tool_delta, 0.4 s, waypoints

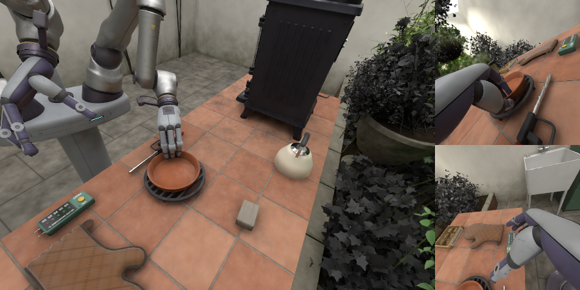R -302 276 323, 63 70 -33, -63 22 -74, 106, tips 16 -12 136, 28 115 137, 5 116 138, -18 116 134. L -112 439 440, 13 89 -45, -24 46 85, 5, tips 17 -43 136, 24 -65 138, 5 -63 137, -13 -67 133. Camera 478, 6 66 75, 100 -10 0

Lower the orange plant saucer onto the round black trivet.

R500500500 L500501501500500500508t500504500i500495500m500497500r500498500
